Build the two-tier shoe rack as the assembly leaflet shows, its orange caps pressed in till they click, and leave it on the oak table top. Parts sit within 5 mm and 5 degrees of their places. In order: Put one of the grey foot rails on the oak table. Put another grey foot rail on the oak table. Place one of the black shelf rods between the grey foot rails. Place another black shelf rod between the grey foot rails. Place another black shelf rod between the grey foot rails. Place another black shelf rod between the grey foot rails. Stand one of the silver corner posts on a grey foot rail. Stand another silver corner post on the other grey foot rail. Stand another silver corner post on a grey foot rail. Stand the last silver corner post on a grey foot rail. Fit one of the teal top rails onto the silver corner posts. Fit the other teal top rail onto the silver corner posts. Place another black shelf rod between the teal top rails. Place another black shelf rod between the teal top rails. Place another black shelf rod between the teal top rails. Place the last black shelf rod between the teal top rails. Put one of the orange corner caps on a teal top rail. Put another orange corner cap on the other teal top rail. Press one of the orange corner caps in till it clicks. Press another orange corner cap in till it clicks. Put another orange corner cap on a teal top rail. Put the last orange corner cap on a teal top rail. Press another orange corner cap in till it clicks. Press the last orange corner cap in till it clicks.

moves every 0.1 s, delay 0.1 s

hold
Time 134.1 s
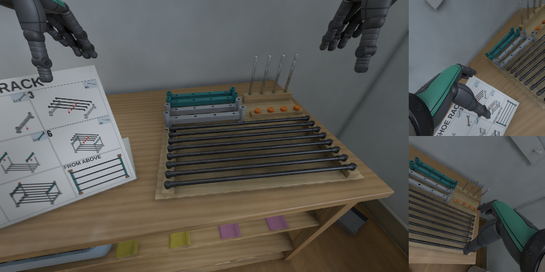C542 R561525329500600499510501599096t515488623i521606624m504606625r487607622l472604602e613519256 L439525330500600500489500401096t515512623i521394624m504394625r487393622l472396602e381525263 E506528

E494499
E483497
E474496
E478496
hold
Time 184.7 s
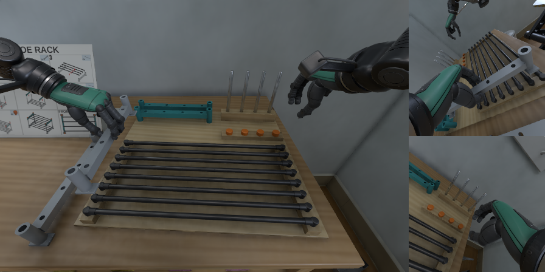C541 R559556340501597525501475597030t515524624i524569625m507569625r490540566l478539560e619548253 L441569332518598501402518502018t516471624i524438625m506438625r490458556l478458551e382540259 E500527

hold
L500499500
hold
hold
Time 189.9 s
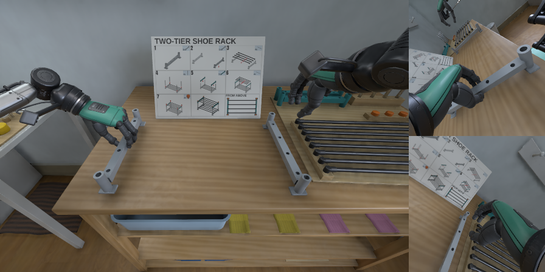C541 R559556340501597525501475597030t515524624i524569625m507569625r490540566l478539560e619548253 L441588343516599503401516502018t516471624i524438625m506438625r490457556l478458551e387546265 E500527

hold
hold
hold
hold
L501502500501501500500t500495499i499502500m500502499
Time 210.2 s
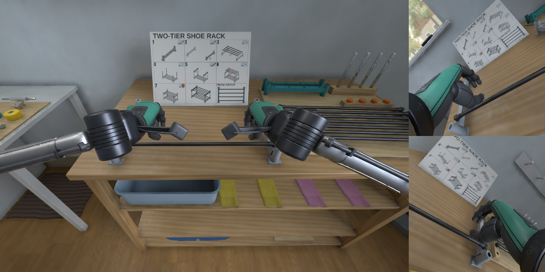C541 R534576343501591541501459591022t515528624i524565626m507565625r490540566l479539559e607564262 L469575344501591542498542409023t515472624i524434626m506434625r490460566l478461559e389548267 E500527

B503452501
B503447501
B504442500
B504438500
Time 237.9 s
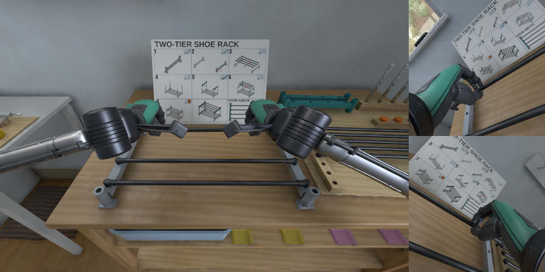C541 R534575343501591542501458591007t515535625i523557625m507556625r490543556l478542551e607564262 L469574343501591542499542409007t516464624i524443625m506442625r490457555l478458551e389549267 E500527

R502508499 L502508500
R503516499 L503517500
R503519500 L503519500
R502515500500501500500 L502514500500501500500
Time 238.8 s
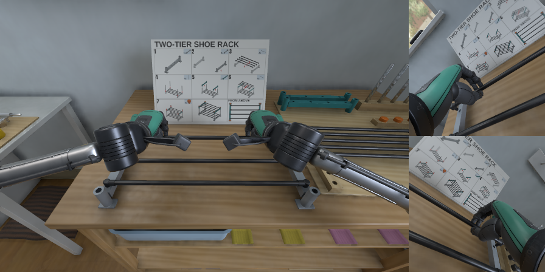C541 R535582343501591542501458591007t515535625i523557625m507556625r490543556l478542551e608567259 L470581344501591542498542409007t516464624i524443625m506442625r490457555l478458551e389552267 E500527

R500502500499500500500 L500502500499500500500
R500504500t502518494i499495499m499488494 L500504500
R500505500 L500505500
R500505500 L500505500
R500504500 L500504499
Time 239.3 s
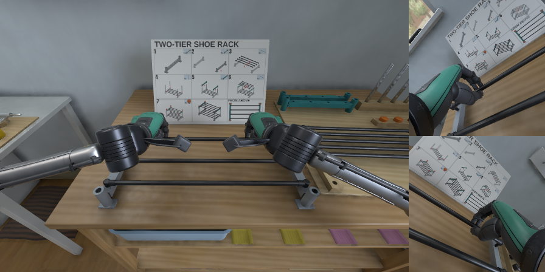C541 R535584343501591541501459591007t515535625i523557625m507556625r490543556l478542551e608567259 L470583344501591541498541409007t516464624i524443625m506442625r490457555l478458551e390553267 E500527

R500503499 L500504499
R500503499 L500503500
hold
R500500500
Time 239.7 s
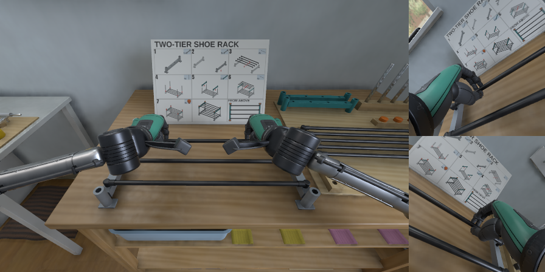C541 R535586342501591541501459591007t515535625i523557626m507556625r490543556l478542551e608568258 L470585344501591541498541409007t516464624i524443625m506442625r490457555l478458551e390553266 E500527

hold
hold
hold
R500505500501500500500t501514495i499496498m499491495 L500504499501500500500t501487496i498507498m500505498
R500509499502500500500t500505499i500499500m500497499 L500508498502500500500t500496499i499502499m500502499
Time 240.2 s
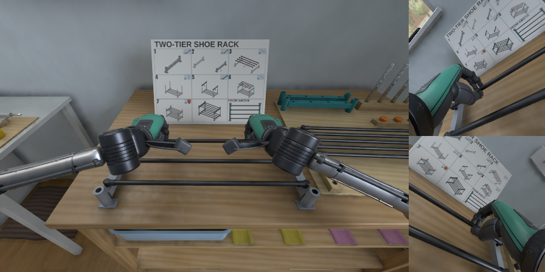C541 R535585343501591541501459591007t515535625i523557625m507556625r490543556l478542551e608568258 L470585344501591542498542409007t516464624i524443625m506442625r490457555l478458551e390553266 E500527

R500508498t500499500i500501500m500501500 L500508498t500501500i500499500m500499500
Rt500499500i500501500m500501500 Lt500501500m500499500
Rt500498500i500502500m500502500 L500500500t500502500i500498500m500498500
Rt500498500i500502500m500502500 Lt500502500i500498500m500498500
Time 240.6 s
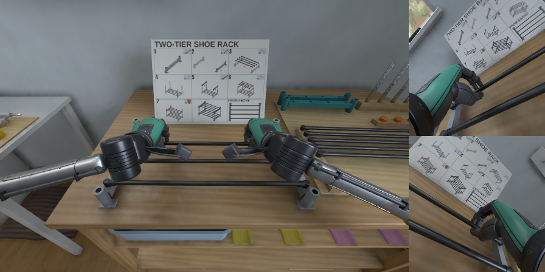C541 R535588342501591543501457590011t515533625i523559626m507559626r490543556l478542551e608569257 L470587343501590543498543410011t515466625i524441626m507440625r490457555l478458551e390555266 E500527

Rt500495500i500505500m500506500r500499501l500499501 Lt500505500i500494500m500495500r500501501l500501501
R500499500i500506500m500507500r500499502 Lt500505500m500495500r500501502l501503503
Rr500498506l501498505 Lr500501505l501502505
R500494500r500499504l501499503 L500493500r500501504l500501503
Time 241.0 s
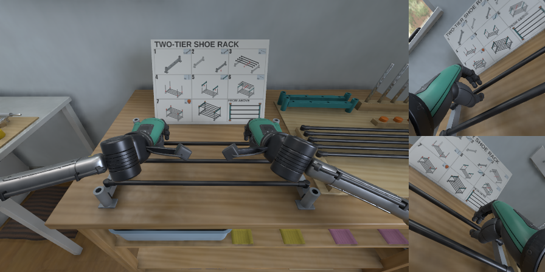C541 R535588342501591542501458591021t515528625i523564626m507565626r490542557l478541552e608569257 L470587343501590543498543410021t515471625i524435626m507436625r490458557l478460553e390555266 E500527

R500482500l501499506 L500482500i499499500m500499500r500501506l500499504
R499473501r500498503e499490509 L499473500r500501505l501501504e498487503
R497470502r500498504l500499504 L497471500499500500500r500501504l501501504
R496476502499499500500 L496476501r500500502
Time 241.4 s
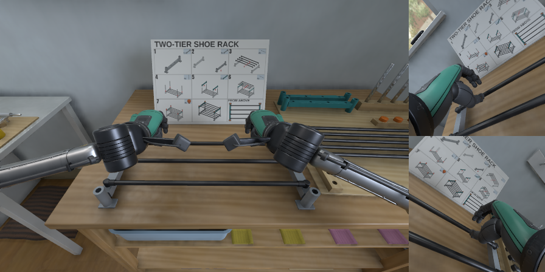C541 R535580343501591543501457590023t515528625i523566626m507566626r490540563l479539558e608567259 L470579344501590543498543410023t515472625i524434626m507434625r490460564l479461558e389552266 E500527

R497487501r500500502 L497487501
R499497500r500501501 Lr500500501
Rr500501501
hold
hold
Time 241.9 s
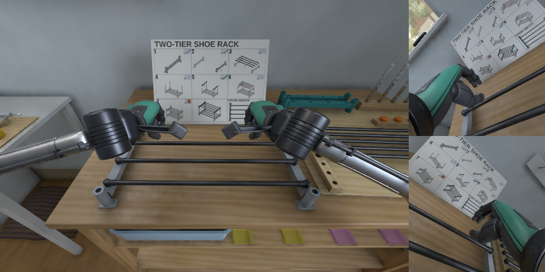C541 R534576343501591542501458591023t515528625i523566626m507566626r490540566l478539560e607565262 L469575344501591542498542409023t515472625i523434626m507434625r490460566l479461560e389549267 E500527

B500499500
B500495500
B499489500
B498482500
B498475500
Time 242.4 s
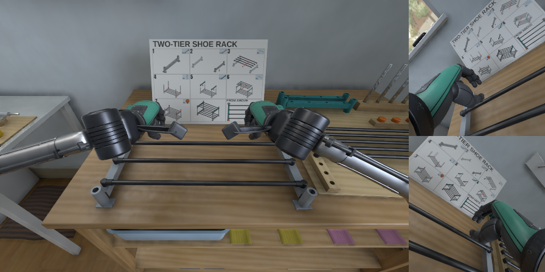C541 R534576343501591542500458591023t515528625i523566626m507566626r490540566l478539560e606565262 L469575344501591542498542409023t515472625i523434626m507434625r490460566l479461560e388549267 E500527

L502499499 B498468500
B498463500
B497458499
B496453499
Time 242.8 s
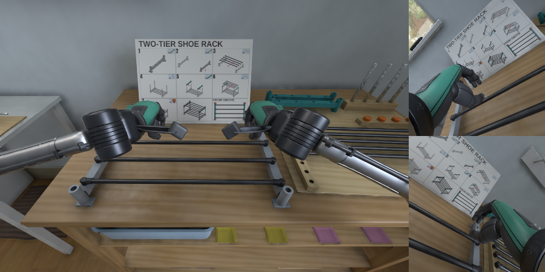C541 R534576343501591542501458591023t515528625i523566626m507566626r490540566l478539560e605565262 L469575344501591542498542409023t515472625i523434626m507434625r490460566l479461560e387549267 E500527

B496448500
B496444500
B496441500
B495438499
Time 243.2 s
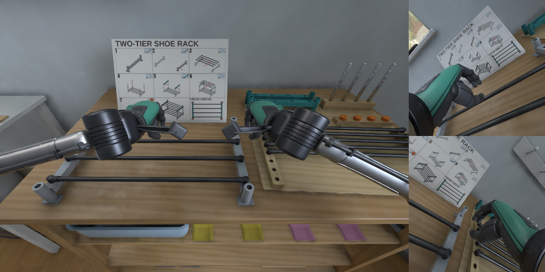C541 R534576343501591542501458591023t515528625i523566626m507566626r490540566l478539560e604565262 L469575344501591542498542409023t515472625i523434626m507434625r490460566l479461560e386549267 E500527

B495436499
B495434499
B495433500
B495432500
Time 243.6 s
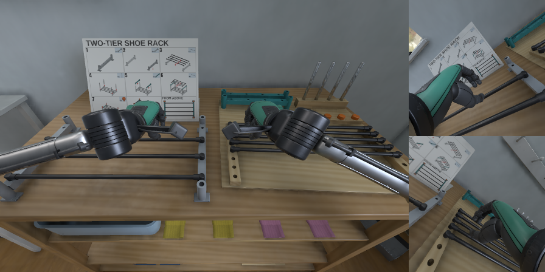C541 R534576343501591542501458591023t515528625i523566626m507566626r490540566l478539560e603565262 L469575344501591542498542409023t515472625i523434626m507434625r490460566l479461560e385549267 E500527

B495432500
B495433499
B495435499
B496438499
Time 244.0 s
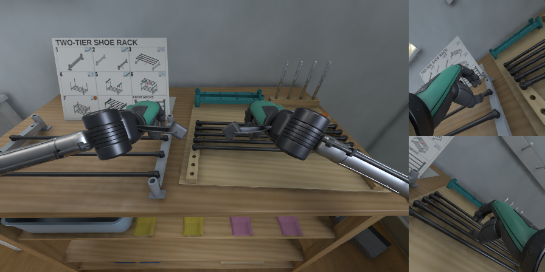C541 R534576343501591542501458591023t515528625i523566626m507566626r490540566l478539560e603565262 L469575344501591542498542409023t515472625i523434626m507434625r490460566l479461560e385549267 E500527

B496440500
B496444500
B496448500
B496452499
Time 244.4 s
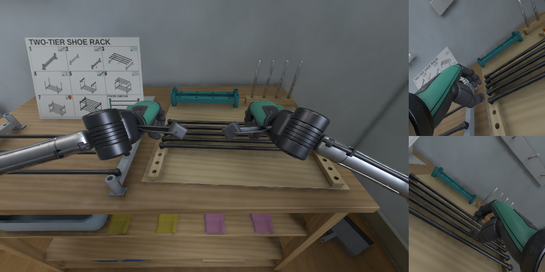C541 R534576343501591542501458591023t515528625i523566626m507566626r490540566l478539560e604565262 L468575344501591542498542409023t515472625i523434626m507434625r490460566l479461560e386549267 E500527

B497456499
B497462500
B498468500
B498475500
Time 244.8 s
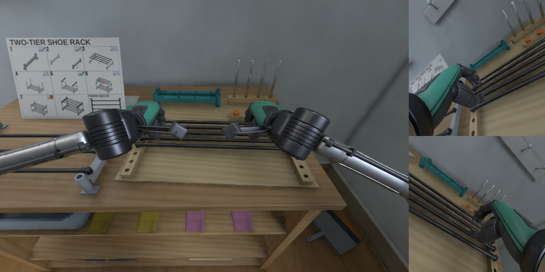C541 R534576343500591542501458591023t515528625i523566626m507566626r490540566l478539560e604565262 L468575344501591542498542409023t515472625i523434626m507434625r490460566l479461560e386549267 E500527

B499481500
B499487500
hold
hold
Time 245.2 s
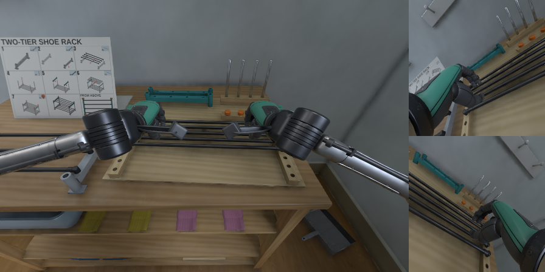C541 R534576343501591542501458591023t515528625i523566626m507566626r490540566l478539560e606565262 L468575344501591542498542409023t515472625i523434626m507434625r490460566l479461560e388549267 E500527

hold
hold
hold
hold
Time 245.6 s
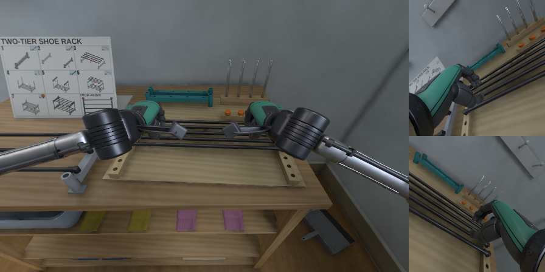C541 R534576343501591542501458591023t515528625i523566626m507566626r490540566l478539560e607565262 L469575344501591542498542409023t515472625i523434626m507434625r490460566l479461560e389549267 E500527

hold
hold
R499512497500502500500 L499512501500501500500
R498524495500503500500 L498524502500503500500
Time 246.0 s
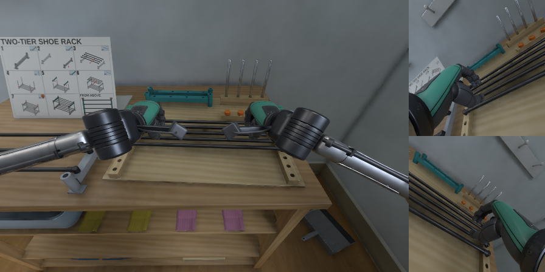C541 R534577343501591542501458591023t515528625i523566626m507566626r490540566l478539560e607566262 L469576344501591542498542409023t515472625i523434626m507434625r490460566l479461560e389550266 E500527

R498528495500503500500 L498529502
R498524497500502500500t500504500i500496500m499496500 L498525501500502500500t500497500i500503500m500503500
R499521498t500506500i500494500m499493500 L500521500t500495500i500506500m500505500
R500518499500501500500t500506500i500494500 L500517500t500495500
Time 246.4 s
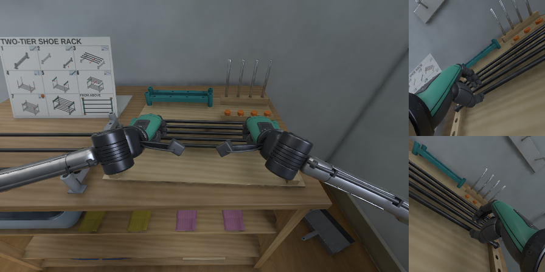C541 R533587341502591541504459591019t515530625i523564626m506564626r490540566l478539560e606569260 L468586345502591542495542409020t515471625i523436626m507436625r490460566l479461560e388553264 E500527

R501510499t500506499i500494499m500493499 L500510500t500495500i500506500m500505500
R500504499t500506499i500494499m500493499 L500504500t500495500i500506500m500505500
Rt500501499i500499499m500499499 Lt500495500i500506500m500505500
Rt501508498i499497499m500497498r500500499l501500499 Lt500497499i500503499m500501499
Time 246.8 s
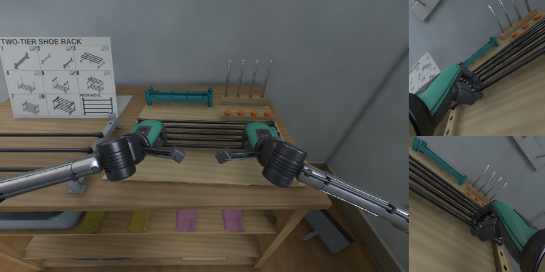C541 R533591341503591542505458591009t515534625i524558625m506558626r490540566l478539560e605571258 L468590345503591542495542409009t515466625i524442626m507441626r490460566l479461560e388555264 E500527

Rt502515495i499494498m500494497r500500497l501500497 Lt501490497i499505498m499503498r500500498l500500499
Rt502518494i499492497m499492496 Lt501484494i498508497m499506497r500500497l500500497
Rr500500497l501500497 Lt502482493i498509496m499507496l501500497
Ri498491497m499491496r500500497l501501497 Lt502482493i498511496m500508496r500500497l501499497
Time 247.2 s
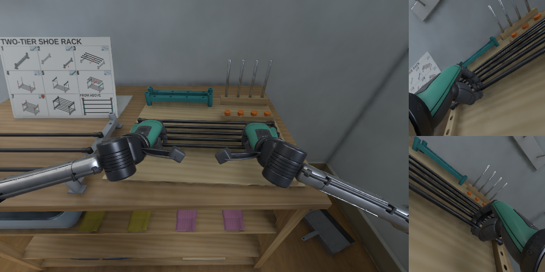C541 R533591341503591541505458591007t515536624i524558625m506558625r490540563l479539557e605571258 L468590345503591542495542409007t515464624i524442626m506442625r490460564l479461558e388555264 E500527

R500498500r500500497 L500498500t502483494r500500497l501499497
R500490500r500500497l500500498 L500490500r500500497
R500481500i499492497r500501497l500500498e501492506 L500481500m499508497r500500497l500500498e499491503
R500475501500499500500 L500475499e499488503
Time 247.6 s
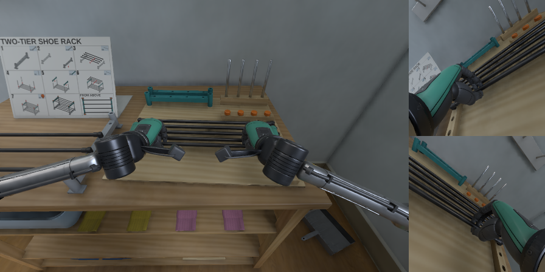C541 R533588341503591541505459591007t515536624i523557625m506558625r491540559l479539554e605571259 L468587345503591542495542409007t515464624i524443626m507442625r491460560l479460554e388554264 E500527

R501474502 L501474498500499500500t502482494r500499497l500500498e500490504
R502472503500498500500m500492497r499501499l500501499 L502473497500497500500e502492506
R502474503500496500500 L502474496500496500500e504493507
R501482502 L501482497r499499499l500499499
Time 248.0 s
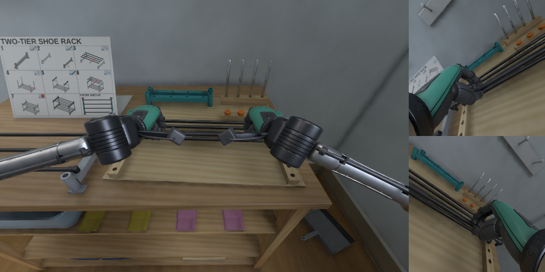C541 R534576342501591541502459591007t515535624i524557625m506557626r490541557l479540552e606565262 L468576344501591542498542409007t515464624i524443626m506443625r491459557l479460552e388549266 E500527

Rr500501499l500501499
R500499500
L500500500r500499499l500499499
hold
hold
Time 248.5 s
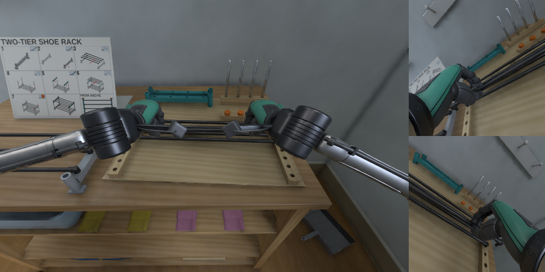C541 R534575342501591541501459591007t515535624i524557625m506557626r490542556l478541551e607565262 L468574343501591542499542409007t515464624i524443626m506443625r490458556l478458551e389549267 E500527

hold
B501504500
B502510500
B503518500
B505526500
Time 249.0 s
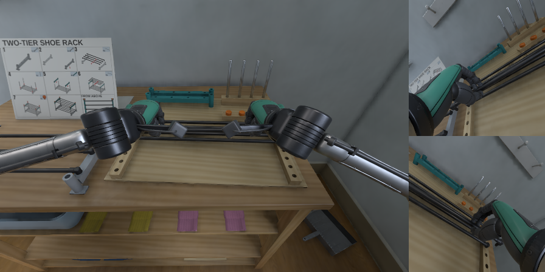C541 R534575343501591541501459591007t515535624i524557625m506557626r490542556l478541551e607565262 L468574343501591542498542409007t515464624i524443626m506443625r490458556l478458551e389549267 E500527

B506534500
B508540500
B509546501
B510552501
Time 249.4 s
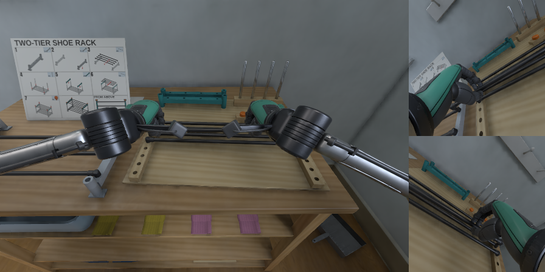C541 R534575343501591541501459591007t515535624i524557625m506557626r490542556l478541551e609565262 L468574343501591542498542409007t515464624i524443626m506443625r490458556l478458551e391549266 E500527

B511557500
B512562500
B512566501
B513569501
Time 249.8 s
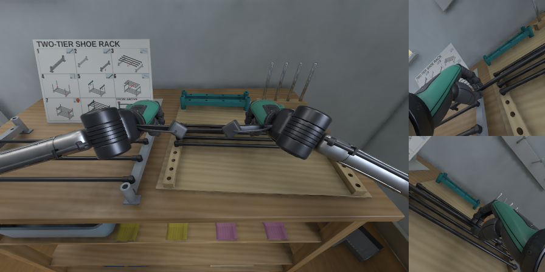C541 R534575342501591541501459591007t515535624i524557625m506557626r490542556l478541551e606565262 L468574343501591542498542409007t515464624i524443626m506443625r490458556l478458551e388549267 E500527

B514571500
B514572500
B514573501
B514573501
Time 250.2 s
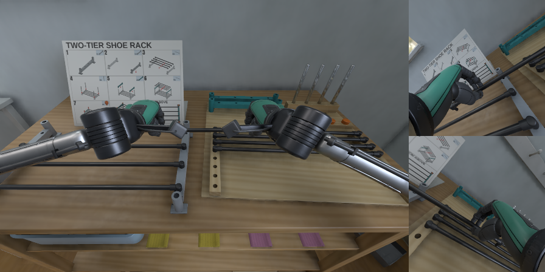C541 R534575342501591541501459591007t515535624i524557625m506557626r490542556l478541551e610565261 L468574343501591542499542409007t515464624i524443626m506443625r490458556l478458551e392549266 E500527

B514572500
B513570500
B513568501
B512565501
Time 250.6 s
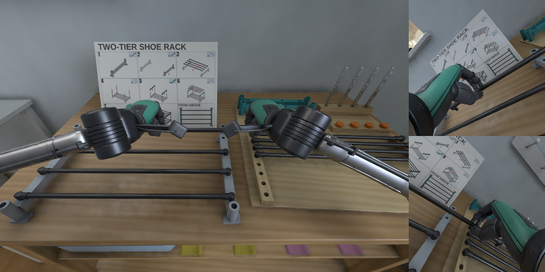C541 R534575342501591541501459591007t515535624i524557625m506557626r490542556l478541551e610565261 L468574343501591542499542409007t515464624i524443626m506443625r490458556l478458551e392549266 E500527

B511561500
B510555500
B510550501
B509544501
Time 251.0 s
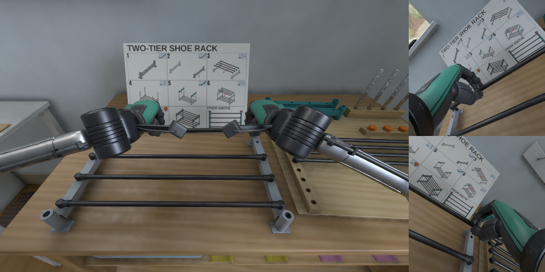C541 R534575342501591541501459591007t515535624i524557625m506557626r490542556l478541551e610565261 L469574343501591542499542409007t515464624i524443626m506443625r490458556l478458551e392549266 E500527

B507538500
B506531500
B504523500
B503516500
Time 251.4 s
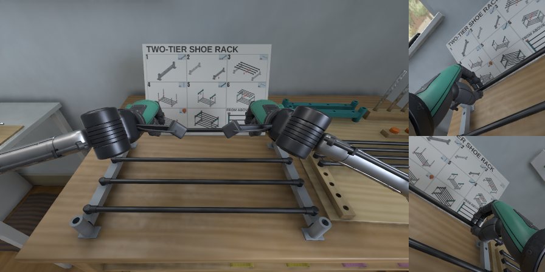C541 R534575342501591541501459591007t515535624i524557625m506557626r490542556l478541551e607565262 L469574343501591542499542409007t515464624i524443626m506443625r490458556l478458551e389549267 E500527

B502508500
hold
hold
hold
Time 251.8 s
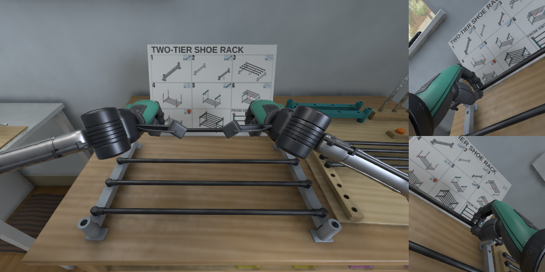C541 R534575342501591541501459591007t515535624i524557625m506557626r490542556l478541551e607565262 L468574343501591542499542409007t515464624i524443626m506443625r490458556l478458551e389549266 E500527

hold
hold
hold
hold
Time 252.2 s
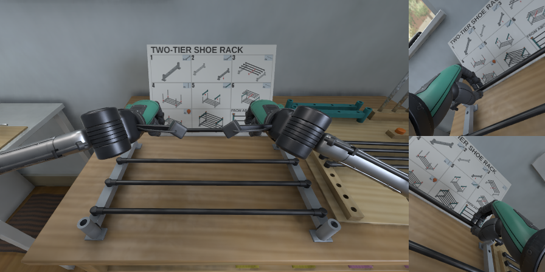C541 R534575342501591541501459591007t515535624i524557625m506557626r490542556l478541551e607565262 L468574343501591542499542409007t515464624i524443626m506443625r490458556l478458551e389549267 E500527

R501501500 L501501500i498511496m500507498r500499500
R503508499 L503508500
R505515499500501500500 L505516501500501500500
R505517500 L505517501
R503515500 L503514501
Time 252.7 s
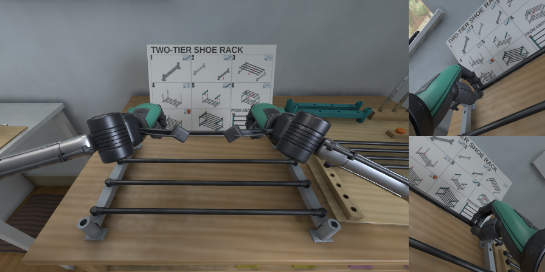C541 R535578342501591541501459591007t515535624i524557625m506557626r490542556l478541551e607566260 L470577344501591542498542409007t516464625i524443626m507443626r490457556l478458551e389551267 E500527

R501509499 L501508500
hold
Rt503517494i498492497m500492496r500501499
hold
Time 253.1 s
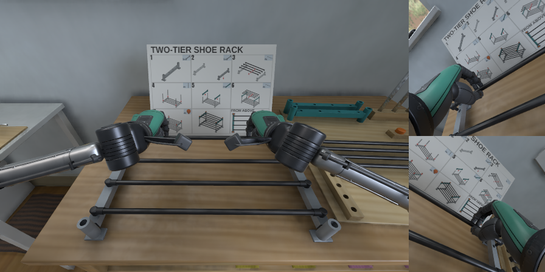C541 R536582342501591541502459591007t515535624i524557625m507557626r490542556l478541551e608567259 L470581344501591542498542409007t516465625i524443626m507443626r490457556l478458551e390553267 E500527

hold
R500501500501500500500 L500502500501500500500
R499504500 L500505500
R499505500 L500506500
R500504500 L500504500
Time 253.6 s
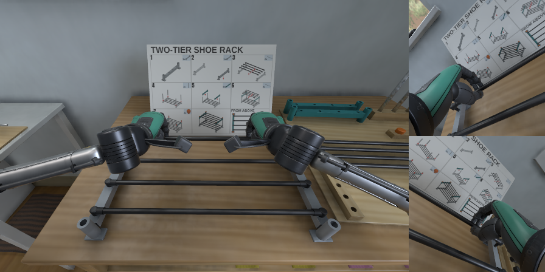C541 R535584342501591542502458591007t516535624i524557625m507557625r490543556l478541551e608567258 L470583344501590543498543410007t516465625i524443626m507443626r490457556l478458551e390553267 E500527

R500504500 L501504499
R500504500 L500504499
L500503500
hold
